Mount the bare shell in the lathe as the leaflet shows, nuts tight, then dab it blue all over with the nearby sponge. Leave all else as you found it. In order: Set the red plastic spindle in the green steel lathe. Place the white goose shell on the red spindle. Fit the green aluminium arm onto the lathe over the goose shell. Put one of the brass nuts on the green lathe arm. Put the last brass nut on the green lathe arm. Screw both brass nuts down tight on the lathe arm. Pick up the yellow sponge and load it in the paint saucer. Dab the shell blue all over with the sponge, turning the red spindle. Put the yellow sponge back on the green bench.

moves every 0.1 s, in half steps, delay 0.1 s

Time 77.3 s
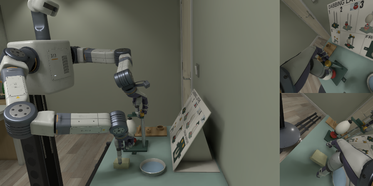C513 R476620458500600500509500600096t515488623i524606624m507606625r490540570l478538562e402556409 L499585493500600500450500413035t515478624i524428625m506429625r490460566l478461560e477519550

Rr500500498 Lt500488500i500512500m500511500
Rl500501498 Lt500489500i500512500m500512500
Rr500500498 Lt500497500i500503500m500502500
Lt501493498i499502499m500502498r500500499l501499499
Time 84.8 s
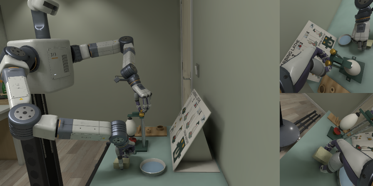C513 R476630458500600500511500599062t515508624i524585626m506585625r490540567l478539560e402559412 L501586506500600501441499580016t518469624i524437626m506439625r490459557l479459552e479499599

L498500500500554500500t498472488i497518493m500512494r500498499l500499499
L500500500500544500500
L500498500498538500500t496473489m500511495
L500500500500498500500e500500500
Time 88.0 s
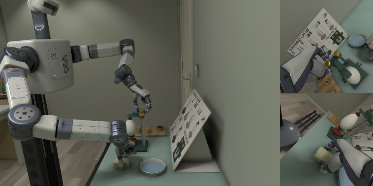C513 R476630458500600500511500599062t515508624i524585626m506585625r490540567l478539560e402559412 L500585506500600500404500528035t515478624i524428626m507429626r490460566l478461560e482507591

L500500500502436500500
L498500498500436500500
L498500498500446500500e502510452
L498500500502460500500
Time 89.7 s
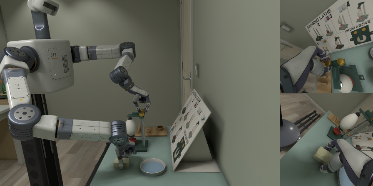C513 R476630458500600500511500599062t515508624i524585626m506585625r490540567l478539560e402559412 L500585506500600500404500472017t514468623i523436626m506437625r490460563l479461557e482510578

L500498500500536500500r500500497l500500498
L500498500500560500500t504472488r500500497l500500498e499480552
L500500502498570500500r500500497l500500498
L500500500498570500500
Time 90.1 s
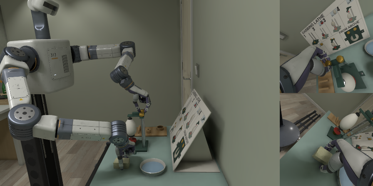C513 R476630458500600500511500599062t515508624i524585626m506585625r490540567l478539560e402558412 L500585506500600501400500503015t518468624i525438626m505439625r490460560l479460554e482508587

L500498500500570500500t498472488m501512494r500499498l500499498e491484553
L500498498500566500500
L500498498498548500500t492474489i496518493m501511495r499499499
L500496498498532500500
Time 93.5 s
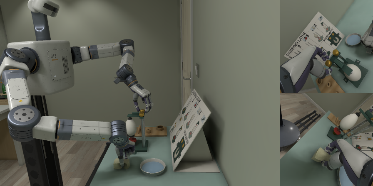C513 R476630458500600500511500599017t515529624i524560625m506561625r490540563l479539557e402560412 L500585507500600500414500551035t515478624i524428625m506428625r490460566l478461559e480506597

R511452495498504498500t501513497r500500497l501500498 L500462500500502500500
R542454486495524489500r500500497l500500498 L497448504496510497500e491466521
R576472476492544483500r500500497l500500498 L493444509493520495500
R595484468489554478500i499493498l500500498 L482470532491528495500
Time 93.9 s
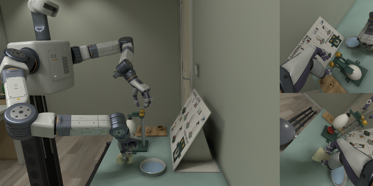C513 R485621454507600496528502596015t515530624i523560625m506560625r490540560l479540554e402557409 L500575508502600498418503557035t515478624i524428625m506428625r490460566l478461559e479500602

R599488467487556476500t501513497r500501497l500501498 L466506556491532495500
R601490469487556474500 L456526571489536494500
R597496471489554476500m500494498l500501499 L454532574489536494500
R570514477492540483500i499492498r500501499l500501499e527506524 L456536573489534492500e445524593
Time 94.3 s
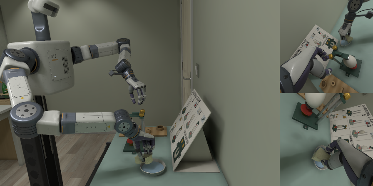C513 R507619447519597482565502576015t515530624i524560625m506560625r490541557l478541552e407557413 L491579521505599489436512576035t515478624i524428625m506428625r490460566l478461559e470505623

R538532487495520489500 L459540565489534494500
R515534494t501513496r500501499l500501499 L464546556489534494500
R504526499498502498500m500493497r499501499 L470552546489534494500
R500514500r499502499 L477560539489534494500
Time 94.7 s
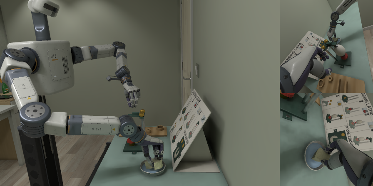C513 R512625445521595478572500570014t515531624i524559626m507560625r490542556l478542551e409559416 L483589533506598479458522588035t515478624i524428625m506428625r490460566l478461559e459510638

Ri499492497 L484566532489534494500
L487574522489534492500
L492578513489534492500
L495570505491528495500
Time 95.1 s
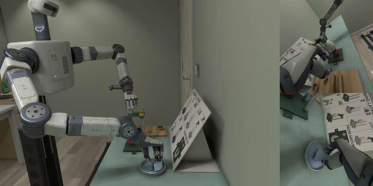C513 R512626445522595478572500570014t515530624i524558625m507559625r490543556l478542551e409559417 L480604539505595469484531594035t515478624i524428625m506428625r490460566l478461559e459516638

L500552502494520497500
L500528500496512499500
L500510500498504500500
hold
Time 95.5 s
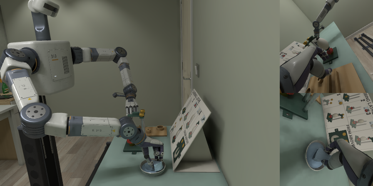C513 R512626445522595478572500570014t515530624i524558625m507559625r490543556l478542551e409559417 L480612539503594466494535594035t515478624i524428625m506428625r490460566l478461559e462519635

hold
hold
hold
Lt503499501i500497501
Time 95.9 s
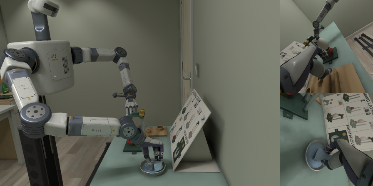C513 R512626445522595478572500570014t515530624i524558625m507559625r490543556l478542551e409559417 L480612539503594466493534594035t515478624i524428625m506428625r490460566l478461559e462519635

Lt525488499i501484501m501489503r500501504l500500501
Lt546467488i503456492m500463503r499495528l500501513
Lt548448471i503441479m499444494r494458552l494482539
Lt524439458i502449473m498436476r492405532l484439538
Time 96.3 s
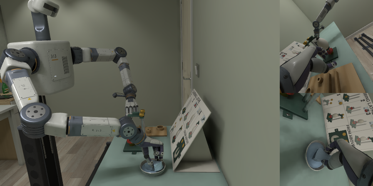C513 R512626445522595478572500570014t515530624i524558625m507559625r490543556l478542551e409559417 L480612539503594466493534594046t561449614i526385619m506391628r489454599l479461577e462519635

Lt495447460i500476483m498462480r492403500l480419511
Lt486469477i499492493m499483488r498438478l485439488
Lt493489491i500498497m500494494r501488492l496478487
Lt498502504i501505504m500516510r502507506l500494494
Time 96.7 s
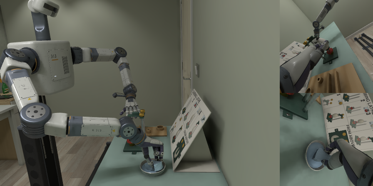C513 R512626445522595478572500570014t515530624i524558625m507559625r490543556l478542551e409559417 L480612539503594466493534594028t559398575i526359600m504352607r482359601l459382590e462519635

Lt493510512i502513511m500573516r503548520l502512508
Lt485516516i503518513m501604482r506590496l510555512
Lt477517513i502520512m501582445r507588456l517580483
Lt482513507i501515507m501536447r505550441l514562456
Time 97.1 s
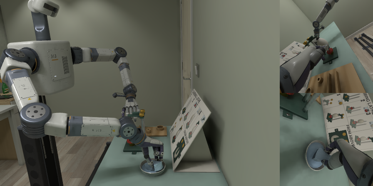C513 R512626445522595478572500570014t515530624i524558625m507559625r490543556l478542551e409559417 L480612539503594466493534594000t544413592i529383619m505456594r488451601l468439600e462519635

Lt489508504i500507502r502512462l510524456
Lt496503501i500501499m500500493r500501487l503501479
Lt499502500i500497498m500499495r500500494l501499493
R500488500 L501508496t500502500i500497498m500499496
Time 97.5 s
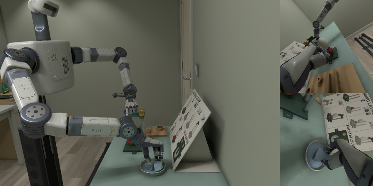C513 R512626445522595478572500570014t515530624i524558625m507559625r490543556l478542551e409559417 L480612539503594466493534594000t533420595i528394624m505460567r490463561l478463556e462519635

R500464502 L504526488t500501500i501496497
R490448513500510500500 L505546478t500501500i501496497m500500499
R469448534502530502500e471518494 L508560473t499500500i501496497
R453450552502548502500e465538507 L506564469
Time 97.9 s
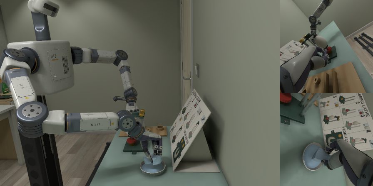C513 R509616449519595476578500562013t515530624i524558625m507559625r490543556l478542551e406559414 L481621534502594466493534594000t533422595i528394624m505460564r490463559l478462554e464528630

R445452561500558500500 L503552466
R443452565500562500500 L501538466
R440452569502564500500 L501524464
R440452569502562500500 L498512469
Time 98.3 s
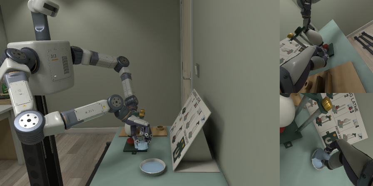C513 R496606462507596472598499522013t515530624i524558625m507559625r490543556l478542551e403568420 L482630527502594466493534594000t533422595i528394624m505460564r490463559l478462554e466537623

R440452569502562500500 L498504484
R440452569502562502500e542520566
R438454570499562504500e551514573
R447460563499554504500e546512575
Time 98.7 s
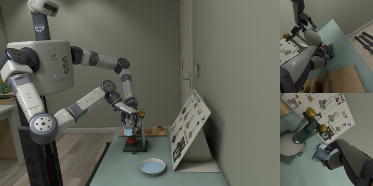C513 R482595476495596473597499476013t515530624i524558625m507559625r490543556l478542551e410574434 L481630525503594466493534594000t533422595i528394624m505460564r490463559l478462554e466538622

R472476547500532502500e538498549
R493488533500514502500e540476516
R505490541502502500500e570422477 L500500498
R502494531502502502500e594364448
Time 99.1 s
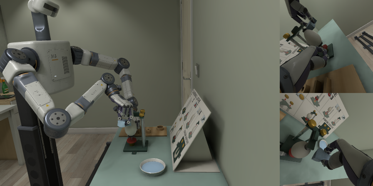C513 R479591486491597476592499462013t515530624i524558625m507559625r490543556l478542551e420567438 L481630525503594466493534594000t533422595i528394624m505460564r490463559l478462554e466538622

R504506517497508504500e575384470
R513514526e543450514
R504508515504502501500
R487496476510500497500
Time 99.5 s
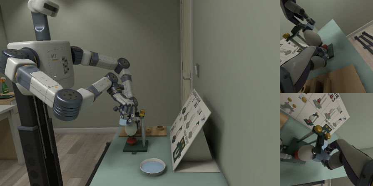C513 R480593490489596476591499458013t514530624i524558625m507559625r490543556l478542551e431552435 L482630525503594466493534594000t533422595i528394624m505460564r490463559l478462554e466538622

R480514455515500494500
R482546457515500494500
R495550489515500494500
R514528528515500494500
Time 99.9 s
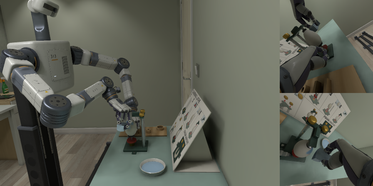C513 R477599484494599487591500458013t515530624i524558625m507559625r490543556l478542551e421556426 L481630524503594466493534594000t533422595i528394624m505460564r490463559l478462554e466538622

R508510519515500492500e489506492
R487504476517500490500
R481522459522500489500
R488548470524500489500
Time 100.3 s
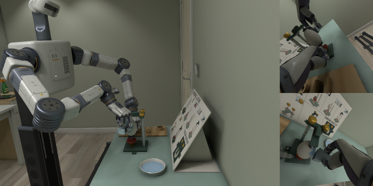C513 R476603483500600500591500458013t515530624i524558625m507559625r490543556l478542551e414558419 L482630525503594466493534594000t533422595i528394624m505460564r490463559l478462554e466538622

R502546502524500489500
R518520535521500491500
R509510519524500489500
R489516476526500487500e439498455
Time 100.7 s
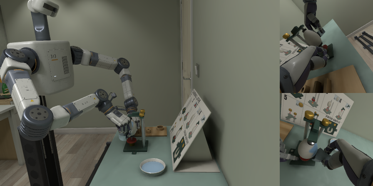C513 R478609486508598517591500458013t514530624i524558625m507559625r490543556l478542551e406562417 L482630525503594466493534594000t533422595i528394624m505460564r490463559l478462554e466538622

R482532465528500486500e429500454 L503500492
R494552487528500488500e442514480 L508498483
R508540517528500488500e464522501 L510500487
R519506539528500488500e485520510 Li500494497
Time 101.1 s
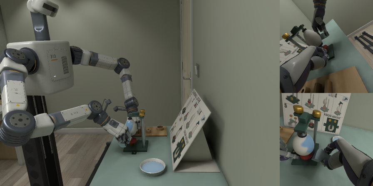C513 R477617484517591538591500458013t515530624i524558625m507559625r490543556l478542551e394564411 L482630523503594466493534594000t533422595i530397625m505460564r490463559l478462554e467538620

R511502520519500491500 Li499492496
R493516479 Li498492495
R486518468502500498500 L508498497i498492494
L520498499502498500500i498492494
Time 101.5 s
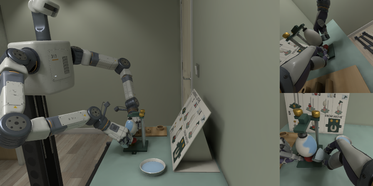C513 R477619484521587545591500458014t515530624i524558625m507559625r490543556l478542551e389565410 L483630523503594466494535594000t533422595i529396623m505460564r490463559l478462554e468538620

L526500500i498492495
L529500498i499491496
R506492515 L519500494i500490496
R514478532 L507498495i500493498
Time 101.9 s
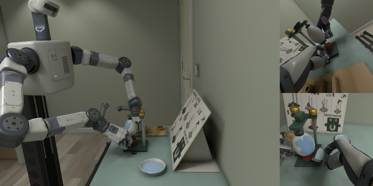C513 R477618485521587545591500458014t515530624i524558625m507559625r490543556l478542551e390566411 L489630523503594466493534594000t533422595i527391619m505460564r490463559l478462554e470536617

R508484517492500503500 Li502489496
R492500483481500509500 Li502494499
R486488470474500513500e522474489 L501498504i503491497
R487460476472500512500e536468491 L504500513
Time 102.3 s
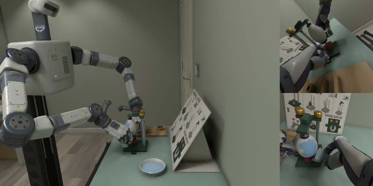C513 R477616484516592535591500458014t515530624i524558625m507559625r490543556l478542551e395564411 L489630524503594466492534594000t533422595i526387619m505460564r490463559l478462554e470536617

R494458487481500509500 L504500513i503495498
R499480496491500505500 Li503500500
Li501505503
R500500500 Li500506503
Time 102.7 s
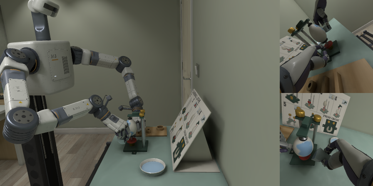C513 R476611481512596526591500458014t515530624i524558625m507559625r490543556l478542551e399561411 L490630526503594466493534594000t533422595i530384618m505460564r490463559l478462554e470535618

L500500500i499506503
hold
hold
R502500502
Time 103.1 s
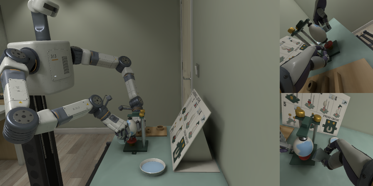C513 R476611481512596526591500458014t515530624i524558625m507559625r490543556l478542551e399561411 L490630526503594466493534594000t533422595i529390621m505460564r490463559l478462554e470535618

hold
hold
R513490526489500505500 L489500505
R520482543476500511500 L481500508
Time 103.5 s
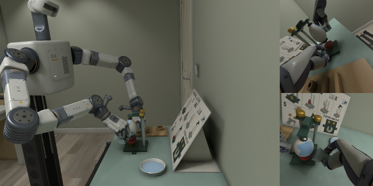C513 R477610483511597523591500458014t515530624i524558625m507559625r490543556l478542551e402562413 L489630526503594466493534594000t533422595i529390621m505460564r490463559l478462554e469535619

R506486517474500513500 L475502509
R489490478476500511500 L471500502
R487470476478498511500 L471498490
R497450496478500511500e548474519 L478498485
